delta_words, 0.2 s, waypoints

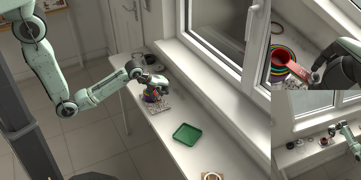R 12 965 1121, 0 100 0, 89 0 45, 16, tips 15 31 149, 26 79 150, 9 53 84, -13 50 75. Base. Camera 1064, -7 63 77, 99 11 0

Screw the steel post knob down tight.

R down 1 close 11t486509500i512492500m500500500r500500499 B500500500
